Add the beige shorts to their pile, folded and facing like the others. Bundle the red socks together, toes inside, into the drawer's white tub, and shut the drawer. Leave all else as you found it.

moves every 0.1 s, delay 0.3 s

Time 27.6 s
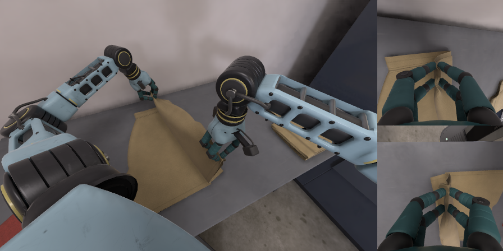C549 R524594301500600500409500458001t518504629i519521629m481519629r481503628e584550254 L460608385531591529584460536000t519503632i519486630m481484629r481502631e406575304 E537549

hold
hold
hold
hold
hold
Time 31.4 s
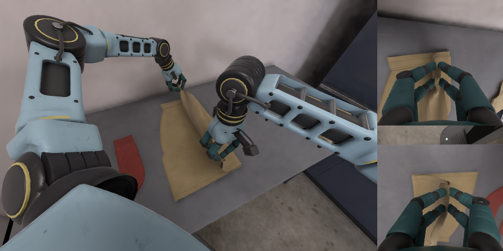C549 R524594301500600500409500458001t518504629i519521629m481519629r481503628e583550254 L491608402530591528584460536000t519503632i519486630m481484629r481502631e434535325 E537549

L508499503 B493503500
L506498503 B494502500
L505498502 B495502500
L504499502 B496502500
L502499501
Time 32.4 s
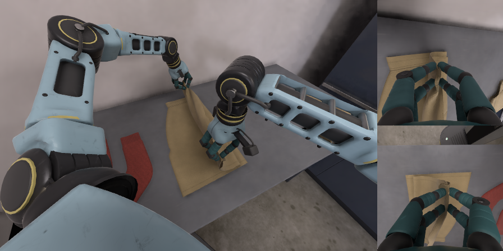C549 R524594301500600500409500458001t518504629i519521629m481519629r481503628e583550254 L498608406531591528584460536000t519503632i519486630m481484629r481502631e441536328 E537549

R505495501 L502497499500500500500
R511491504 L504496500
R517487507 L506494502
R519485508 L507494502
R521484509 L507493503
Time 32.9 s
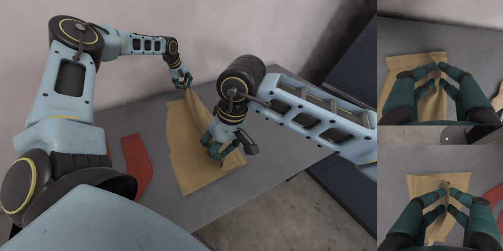C549 R526593302500600500409500458001t518504629i519521629m481519629r481503628e584550254 L498608406531591528585460536000t519503632i519486630m481484629r481502631e442536328 E537549

R523484509e506489495 L507493503
R525484510e505482494 L508493503501499499500
R526484511 L509493503
R527484512 L509493503
R527485513501500500500 L509493503501500500500
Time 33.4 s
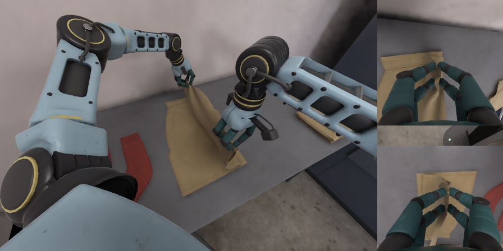C549 R534587306500600500409500458001t518504629i519521629m481519629r481503628e585547252 L501606408531591528584460536000t519503632i519486630m481484629r481502631e445536328 E537549

R528486513 L509493503
R528487513 L509494503
R528488513 L509494502
R527489512 L509495502
R526491512 L508495502
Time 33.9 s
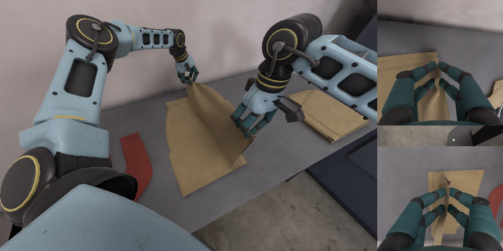C549 R545581312500600500409500458001t518504629i519521629m481519629r481503628e587542250 L505603410531591529584460536000t519503632i519486630m481484629r481502631e449536329 E537549

R524492511 L508496502
R522493510 L507496501
R519494508 L506496501
R512496505 L504497500
R506498501
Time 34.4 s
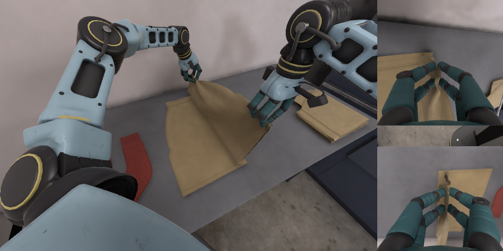C549 R556577318500600500409499458001t518504629i519521629m481519629r481503628e586540250 L509601412531591529584460536000t519503632i519486630m481484629r481502631e453537330 E537549

hold
hold
hold
L500498498
hold
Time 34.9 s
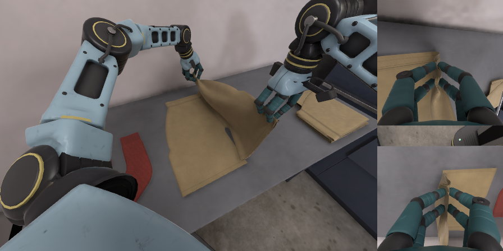C549 R560576321500600500409500458001t518504629i519521629m481519629r481503628e586539250 L510601412531591529584460536000t519503632i519486630m481484629r481502631e455537330 E537549

L500497498
hold
hold
hold
hold
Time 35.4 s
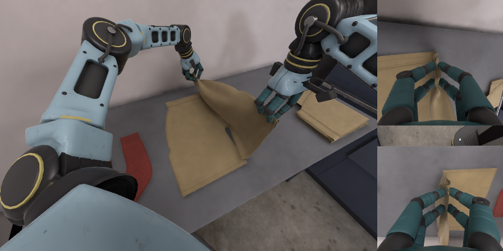C549 R560576321500600500409500458001t518504629i519521629m481519629r481503628e586539250 L510600412531591529584460536000t519503632i519486630m481484629r481502631e455537330 E537549

hold
hold
hold
R494499495 L497500497
R488500492 L495502496500500499500
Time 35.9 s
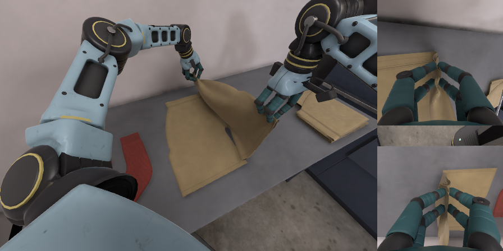C549 R560576321500600500409500458001t518504629i519521629m481519629r481503628e586539250 L510600412531590529584460536000t519503632i519486630m481484629r481502631e455537330 E537549

R482502490 L493503495
R480503489 L492504494500500498500
R479504488 L491504494
R479505488 L491506494
R478507488 L490507494499501499500
R478509488 L490508494499501498500
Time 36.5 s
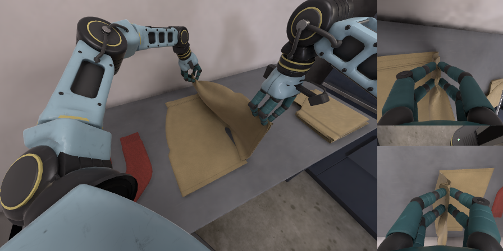C549 R555576318500600500409500458001t518504629i519521629m481519629r481503628e586539250 L508602411532590529584459536000t519503632i519486630m481484629r481502631e452537330 E537549

R478512488 L490508494
R479515488 L489509494499500498500
R480517488 L490509494
R481519489 L490510494499500499500
R482520490 L490510494499501499500
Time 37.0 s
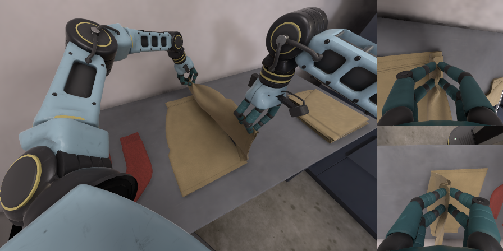C549 R544581313500600500409501458001t518504629i519521629m481519629r481503628e586542251 L504606409535590528583457536000t519503632i519486630m481484629r481502631e446538329 E537549

R483521491 L490511495
R485522491 L491510495500500498500
R487522492 L492510495500500498500
R489521493 L493509494
R490518494 L494508495499500499500
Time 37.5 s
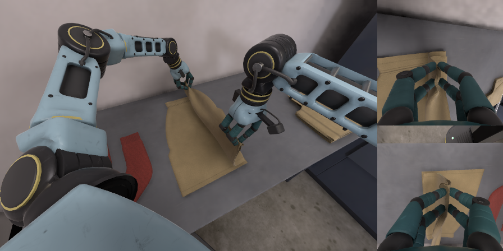C549 R537589310500600500409500458001t518504629i519521629m481519629r481503628e586545252 L500610408536589526582456536000t519503632i519486630m481484629r481502631e442540329 E537549

R494512495 L496505496
hold
hold
hold
hold
